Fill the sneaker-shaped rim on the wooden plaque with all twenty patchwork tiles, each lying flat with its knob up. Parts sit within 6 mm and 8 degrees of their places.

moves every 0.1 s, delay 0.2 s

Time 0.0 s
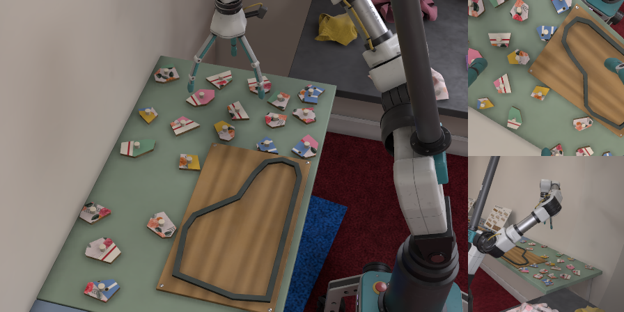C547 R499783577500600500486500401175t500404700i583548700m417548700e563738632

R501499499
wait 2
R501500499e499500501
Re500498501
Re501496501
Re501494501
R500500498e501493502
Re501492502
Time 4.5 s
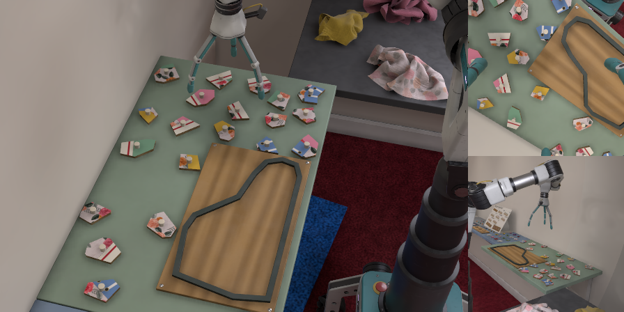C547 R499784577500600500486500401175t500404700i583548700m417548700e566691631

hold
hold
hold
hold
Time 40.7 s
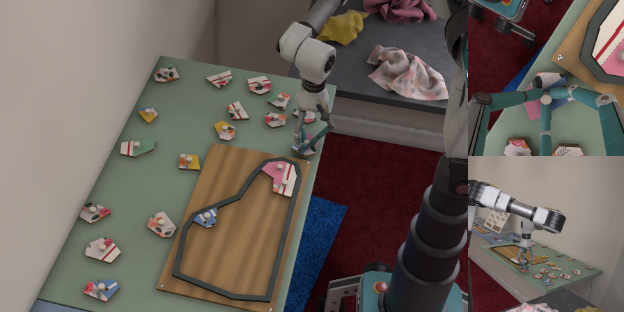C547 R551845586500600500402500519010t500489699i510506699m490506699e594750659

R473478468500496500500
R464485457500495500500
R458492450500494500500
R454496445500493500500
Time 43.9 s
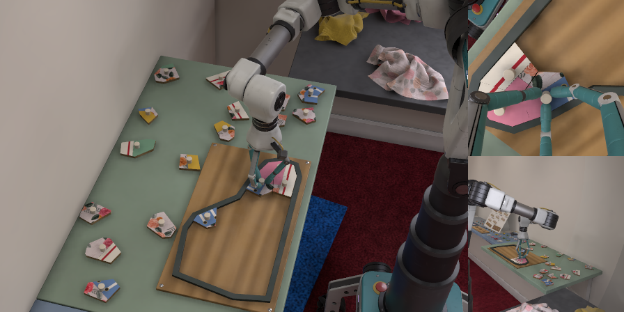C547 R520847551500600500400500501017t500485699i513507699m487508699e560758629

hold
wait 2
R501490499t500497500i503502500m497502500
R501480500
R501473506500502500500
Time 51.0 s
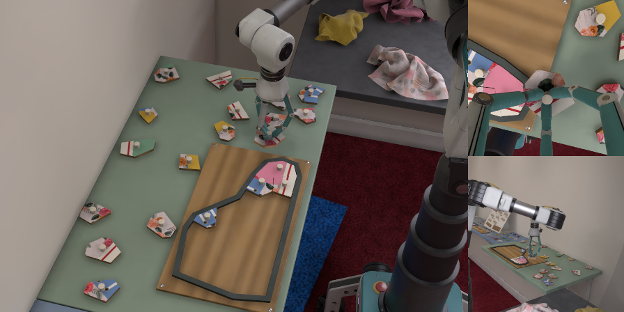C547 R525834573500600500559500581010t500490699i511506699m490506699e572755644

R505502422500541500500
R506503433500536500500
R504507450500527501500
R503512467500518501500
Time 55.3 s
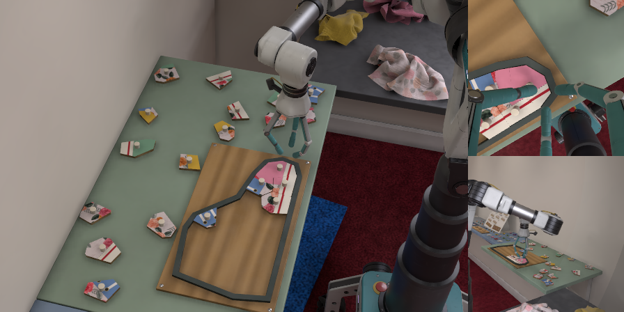C547 R539836575499600499598501519029t500479699i518510699m482511699e584757652

R524498577
R524499576
R523500577
R523500576
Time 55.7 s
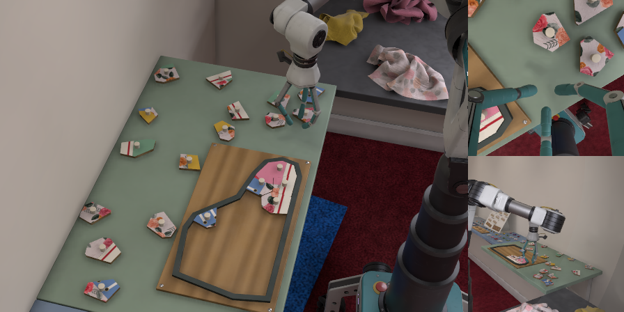C547 R547836601500600499598500519029t500479699i518510699m482511699e607748665

R523501576
R521501569
R518503559
R513509543
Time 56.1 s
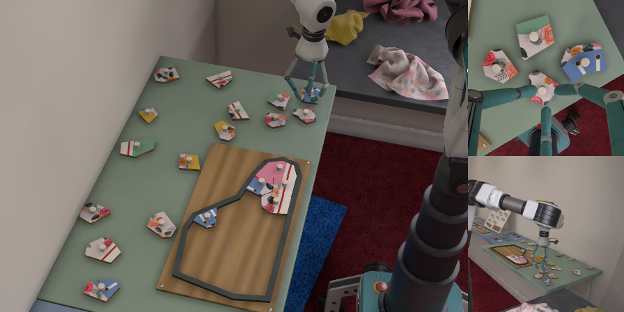C547 R556837629500600499598500519029t500479699i518510699m482511699e629738669

R509515528
R505518514
R502515505
R501510501
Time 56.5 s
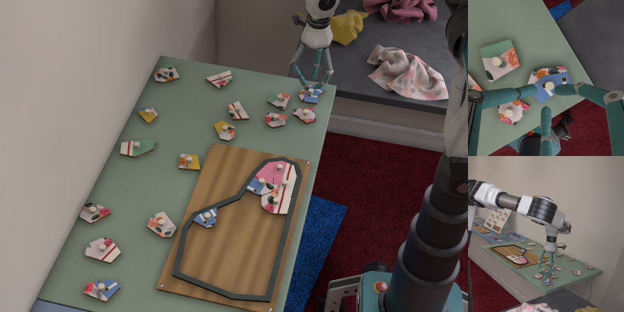C547 R559841639500600499598500519029t500479699i518510699m482511699e635735670

R501504499
hold
hold
hold
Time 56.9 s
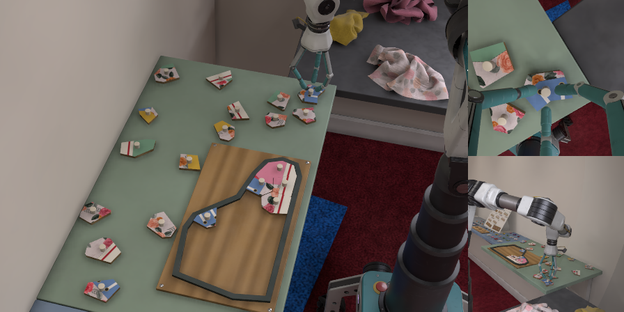C547 R559844639500600500598500519029t500479699i518510699m482511699e635736670

R500505498
R500511498t500502500i498499500m502499500
R501514498t500504499i495497499m505497499
R501513499t500502500i499499500m501499500
R501508499
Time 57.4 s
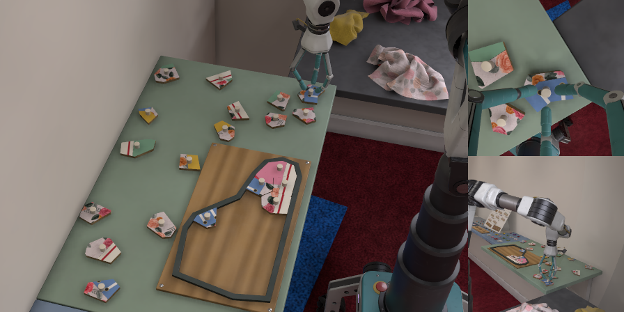C547 R559846639500600500598500519027t500480699i517510699m483510699e634737670

R501504499
hold
hold
Rt500503500i498499500m502499500
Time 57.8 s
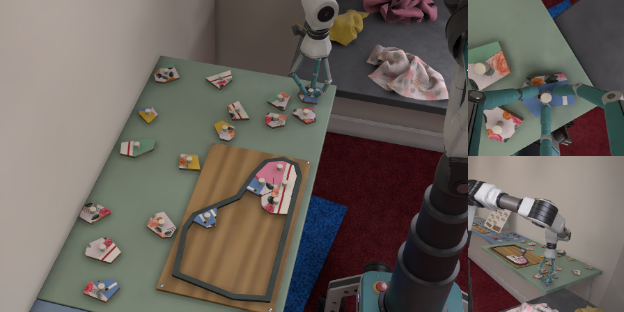C547 R559849639500600500598500519025t500481699i516509699m484509699e633738670

Rt500505500i496498500m504498500
Rt500505500
Rt500505500i496498500m504498500
Rt500505500i496498500m504498500
Rt500505500i496498500m504498500
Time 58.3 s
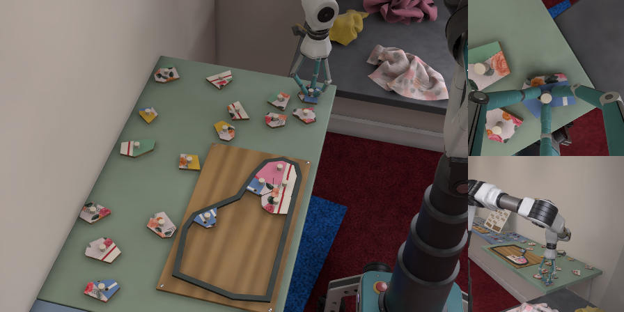C547 R559849639500600500598500519016t500486699i513507699m487508699e633738670

Rt500501500i500499500m504497500
Rt500503498i496497498m504497498
Rt500505498i492495497m507496497
Ri493497497m505497497
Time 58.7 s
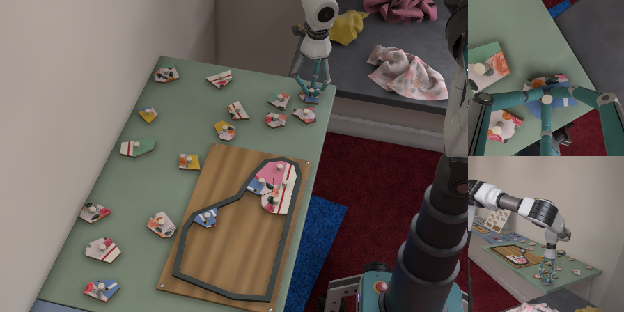C547 R559849639500600500598500519011t500489700i512507700m490506700e633738670

hold
Ri494497498
hold
hold
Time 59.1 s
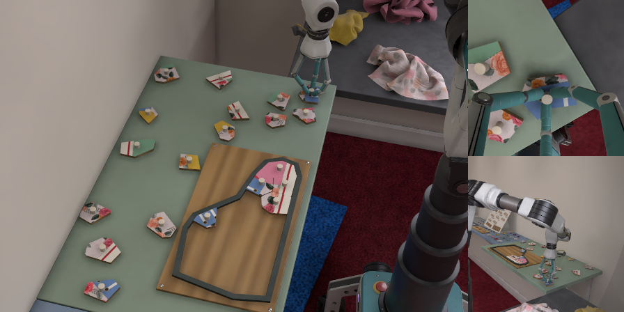C547 R559849639500600500598500519010t500490699i510506699m490506699e633738670

R501488499i494496498m506497498
R500477498
R498469493500496500500i493496498
R494467485500490500500
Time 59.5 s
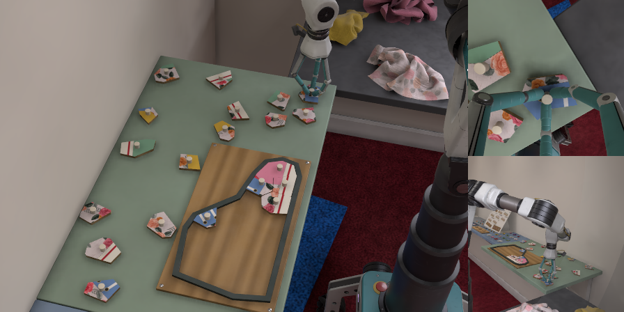C547 R559848639500600500598500519010t500490699i511506699m490506699e634737670

R488472471500479500500
R481478458500470500500
R476486445500460500500e459517496
R472491437500453500500
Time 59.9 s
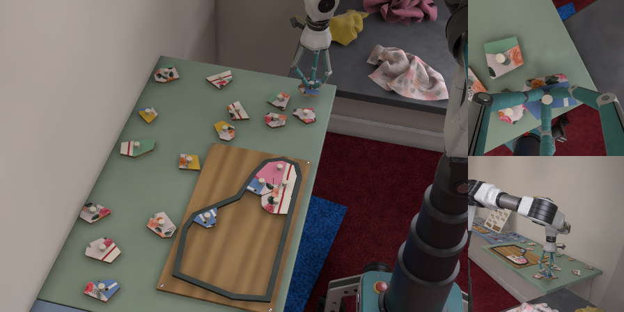C547 R556838634499600500594501533010t500490699i510506699m490506699e631737670

R469494432501448500500
R469495430501447500500
R469496429500447500500
R469496429500448501500
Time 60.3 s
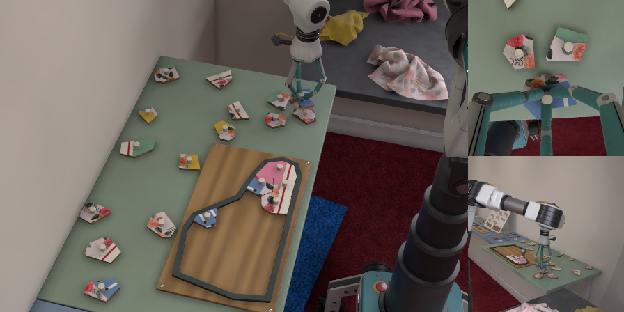C547 R545835610500600500557500582010t500490699i510506699m490506699e611745666

R469497429500448501500
R469498429500447501500e436513464
R468498430500447500500e437509460
R469499429500447500500
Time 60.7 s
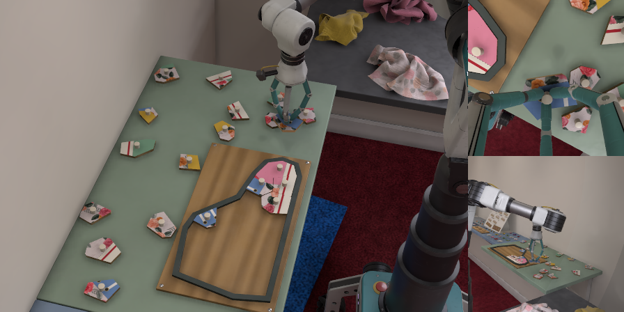C547 R535834590500600500507500600010t500490699i510506699m490506699e588752656

R469500429500447501500
R469500429500447501500
R469500430499447501500
R470500431499448500500
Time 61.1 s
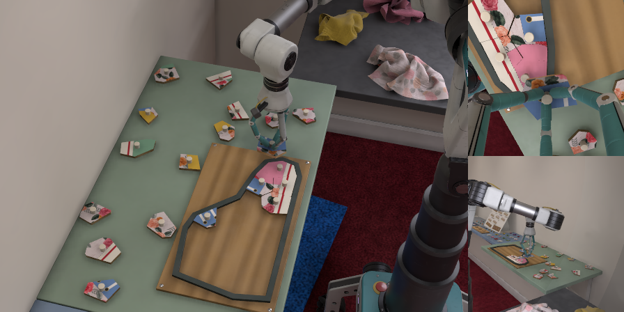C547 R524835566500600500447500585010t500490699i510506699m490506699e567755639

R473501437500453501500
R477503445500459501500
R482507459500470501500
R489512473500479501500
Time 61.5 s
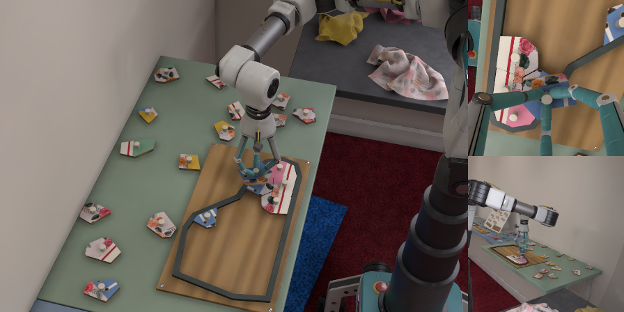C547 R514835544501600500409501542010t500490699i510506699m490506699e552755620

R495517486
R499519494499495501500i493495497
R500514498
hold
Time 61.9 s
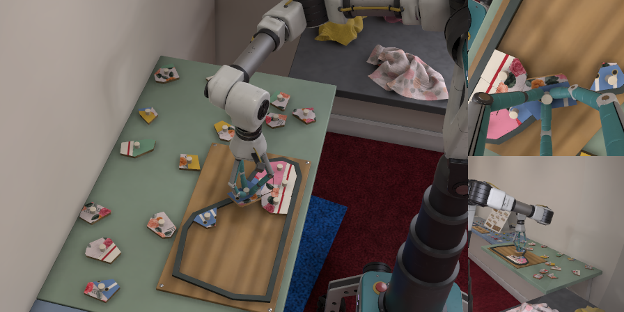C547 R509841535500600500402500519010t500490699i510506699m490506699e549757613

hold
hold
hold
R502502499500501500500
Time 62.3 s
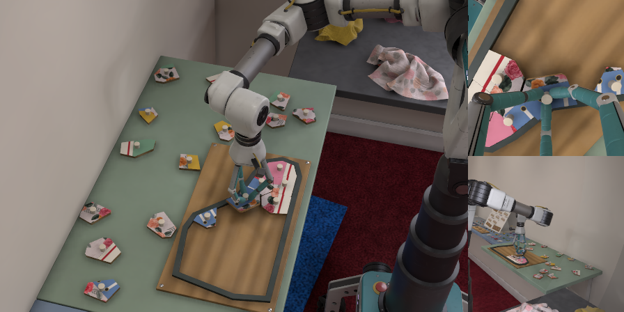C547 R509843535500600499402500518010t500490699i510506699m490506699e550758614

R503505500501502500500
R503509500
R502510500
R502509501
R502506502
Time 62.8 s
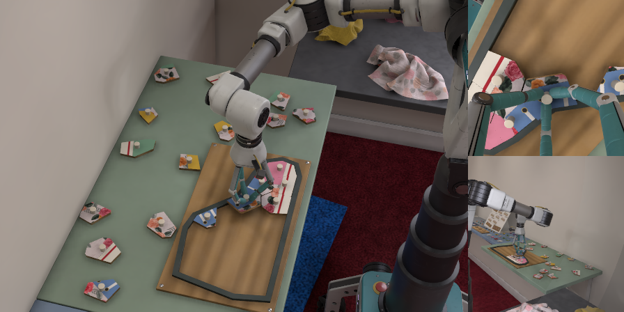C547 R510845535500600500402500520010t500490699i510506699m490506699e550759613

R502503503
Rt500503499i495497498m504498499
Rt500501500i498499500m501499500
Rt500499500i500501500m499500500
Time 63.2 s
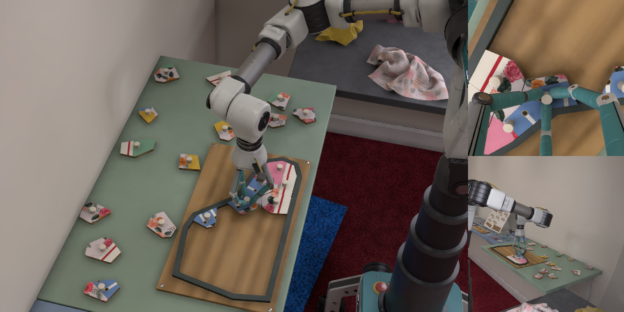C547 R510847536500600500402500520010t500490699i511506699m490506699e551760614

Rt500499500i501501500m499501500
Rt500498500i502501500m498501500
Rt500497500i502501500m497502500
Rt500494500i504503500m496502500
Ri504503500
Ri504503500
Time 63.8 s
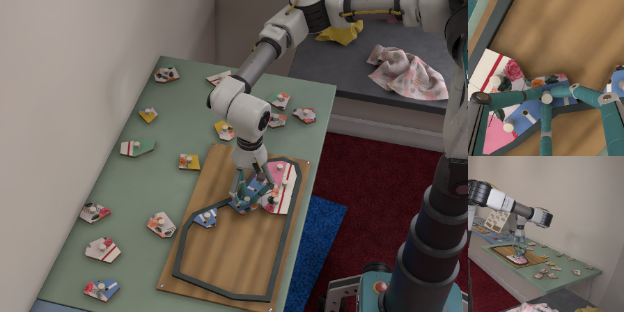C547 R510847536500600500402500520018t500485699i514507699m486508699e551760614

Ri503502500
Ri501501500
Ri499500500
Ri499499500
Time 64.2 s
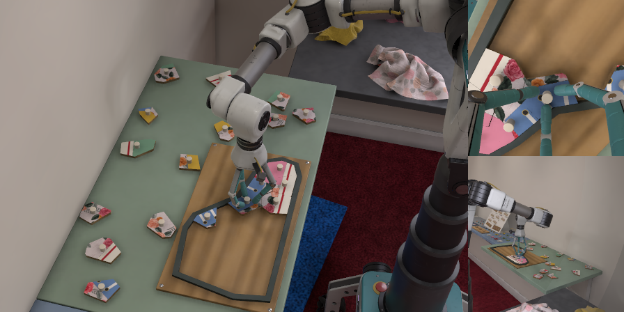C547 R510847536500600500402500520023t500483699i516509699m485509699e551760614

hold
Ri499499500
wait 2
R501489499t500497500i502501500m497501500
R501480500
R500472506500501500500
R500472516500502500500t500499500m499501500
R498479533500505500500
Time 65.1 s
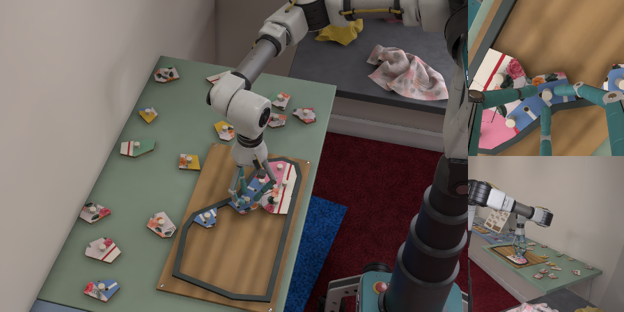C547 R510842537500600500402500520028t500480699i518510699m482510699e551757615

R497486548500507500500
R496492565500509499500
R496494575500510499500
R496495582500511499500
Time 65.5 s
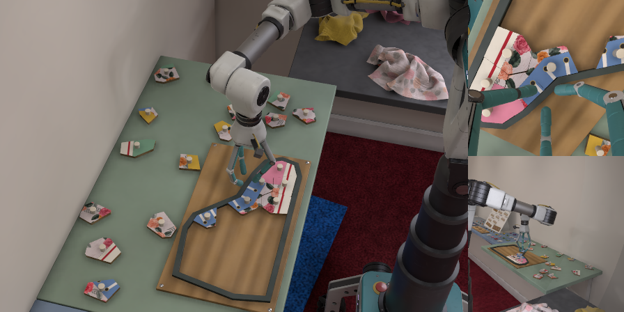C547 R509837551500600500404500527029t500479699i518510699m482511699e556754626

R496496583500512500500
R495497583500512500500
R495498583501511500500
R495499583501511500500
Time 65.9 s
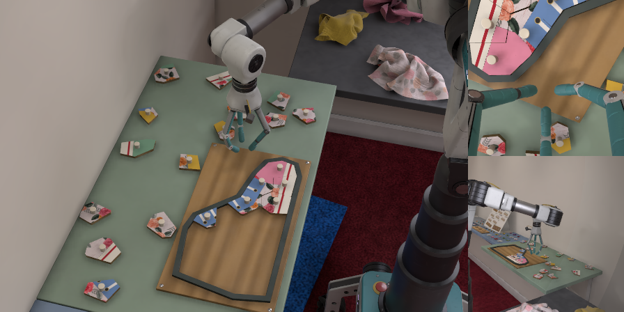C547 R508836579500600499408500539029t500479699i518510699m482511699e569751643

R495501582501511500500
R496501575500511500500
R496503565500509500500
R497509547501507500500
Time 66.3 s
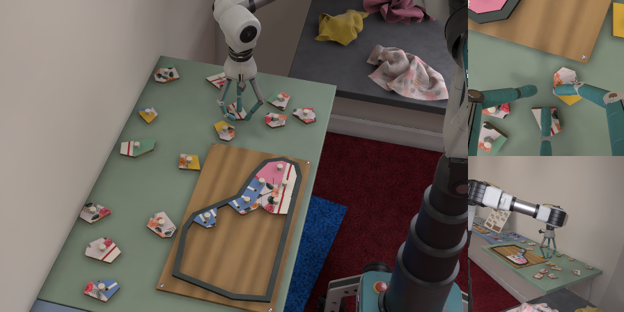C547 R506836610500600499415501552029t500479699i518510699m482511699e581748653

R499516531
R500519515501502500500
R501516506
R501510501
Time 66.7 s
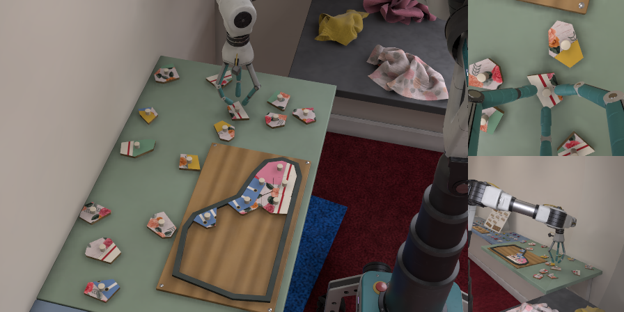C547 R505841620501600499417501556029t500479699i518510699m482511699e585749655

hold
hold
hold
hold
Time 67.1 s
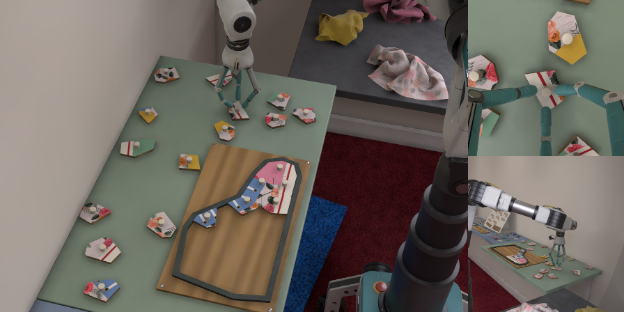C547 R505844621501600500417501556029t500479699i518510699m482511699e585750655

R500505498
R500511498t500502500i499499500m502499500
R500514498t500504499i495497499m505497499
R500512499t500502500i499499500m501499500
R501507499t500503499i496498499m504498499
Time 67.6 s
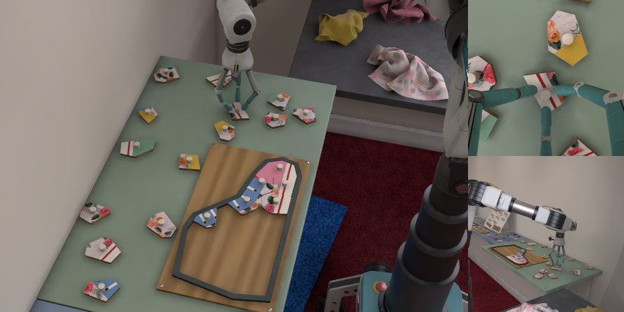C547 R505848621501600500417501556023t500482699i515509699m485509699e584751654

R501504499t500499501i502501501m499501501
hold
hold
hold
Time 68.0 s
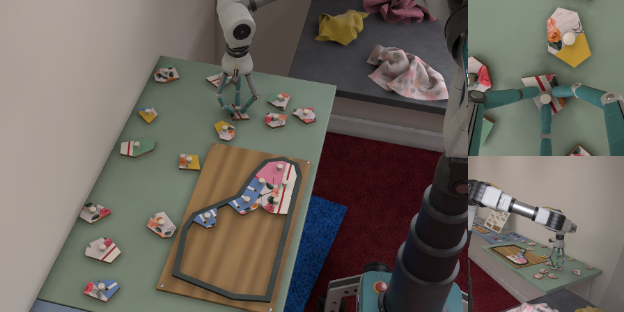C547 R505849621501600500417501556023t500482700i516509699m485509700e584752653

Rt500506500i495497500m505497500
hold
Rt500506500i495497500m505497500
Rt500506500i495497500m505497500
Rt500506500i495497500m505497500
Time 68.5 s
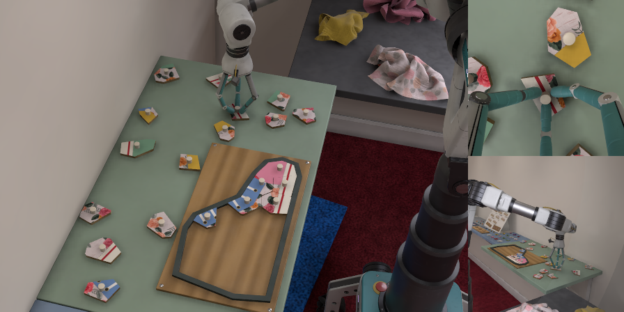C547 R505849621501600500417501556013t500487700i512506700m489507700e584752653

Rt500502499i498499499m502499499
Rt500506497i493496497m507496497
Rt500507497i492495496m508495496
hold
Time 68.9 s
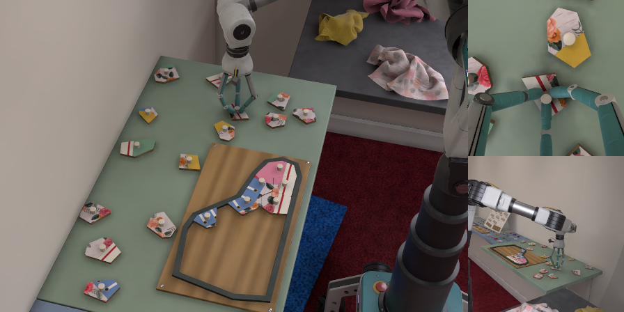C547 R505849621501600500417501556010t500489700i510506700m490506700e584752653

Rt500506498i492496497
hold
hold
R501488499
R501477498
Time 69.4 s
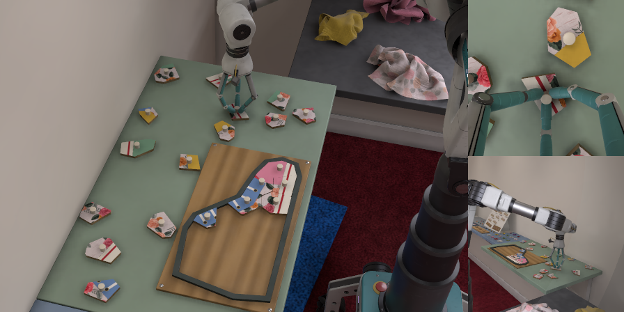C547 R505849621501600500417501556009t500490700i510506700m490506700e584752653

R502468493500501501500
R504467484500503500500
R507471469500506500500
R511478454500508500500
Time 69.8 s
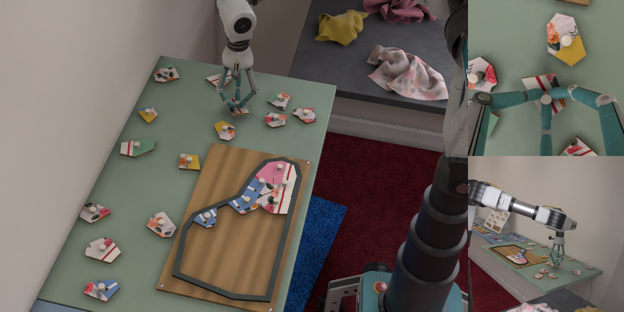C547 R505841619500600500418500557009t500490700i510506700m490506700e585749655

R514485439500510500500e485498491
R516490429500512500500
R517494424500514499500
R517495423500514499500
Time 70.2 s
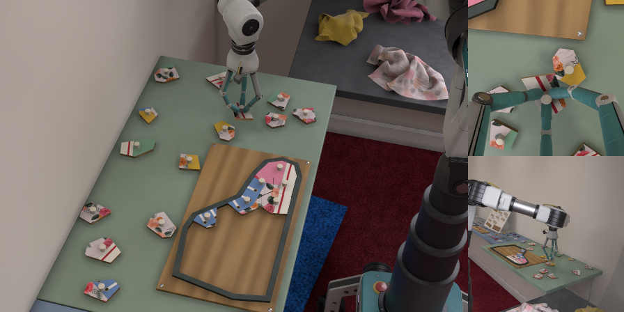C547 R509835601500600500425500566009t500490699i510506700m490506700e581748652

R518496423500514500500
R518497422500514500500
R519498422500514500500
R518498422500514500500
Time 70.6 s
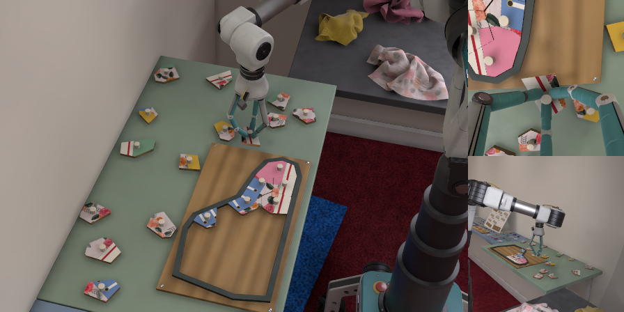C547 R514834576500600500437500578009t500490699i510506700m490506700e570751643

R518499422500514500500
R518500422500514500500
R518501422500514500500
R518501424500514500500
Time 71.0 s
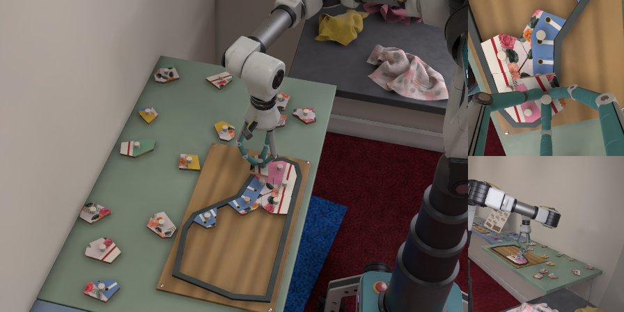C547 R521834546500600500452500588009t500490699i510506700m490506700e558756629

R516501430500513501500
R514503440499511501500
R511508456499508501500
R508513471499505500500
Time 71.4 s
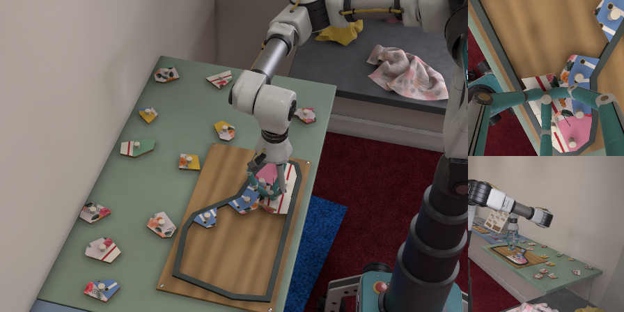C547 R525835525500600501464499593009t500490699i510506700m490506700e549760610

R505517484
R502519493
R501514497
hold
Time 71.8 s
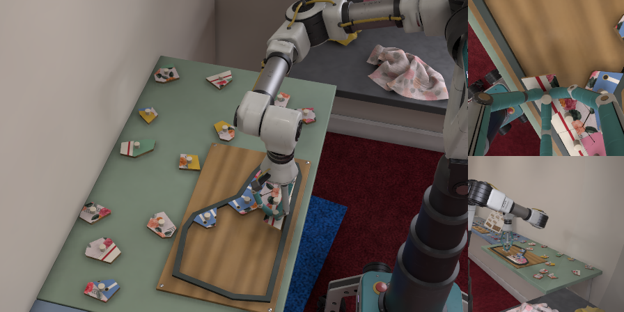C547 R527841518500600500468500595009t500490699i510506700m490506700e548764604

hold
hold
hold
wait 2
R500500500501501500500
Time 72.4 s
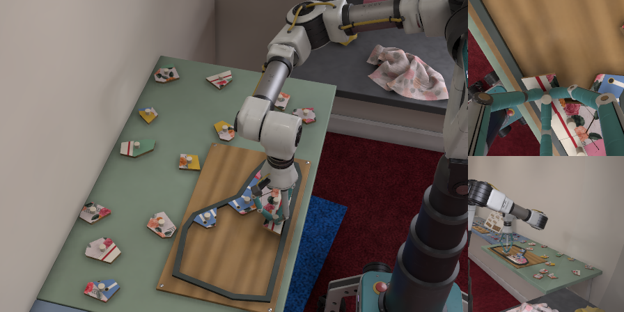C547 R527843518500600500468500595009t500490699i510506700m490506700e549765604

hold
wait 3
R501501499
R501504498
R502508498
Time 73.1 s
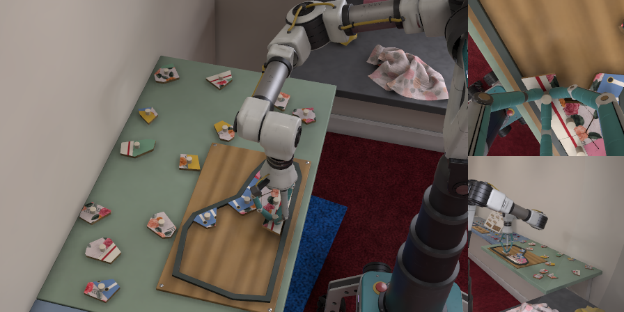C547 R526843518500600500469500595009t500490699i510506700m490506700e549765604

R502509499
R503508500
R503506501
R503503501
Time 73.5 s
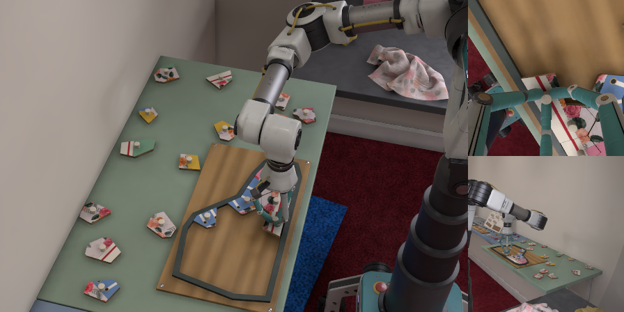C547 R527846518500600500469500595009t500490699i510506700m490506700e549767604

R503501500t500504499i494497498m506496498
Rt500501499i498499499m502499499
Rt500499500i501500500m499500500
Rt500499500i501501500m499501500
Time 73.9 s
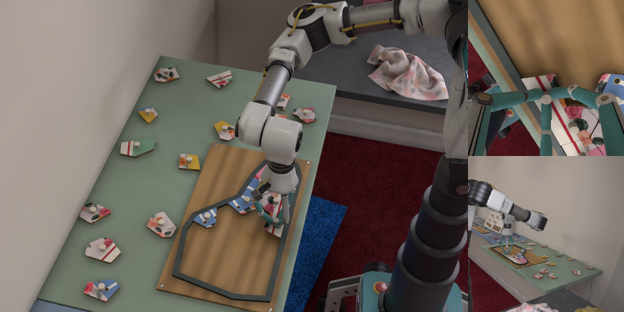C547 R527847519500600500469500595011t500489699i511506700m490507700e549767604

Rt500498500i501501500m498501500
Rt500497500i502501500m498501500
Rt500494500i505503500m495502500
Ri504502500
Ri502501500
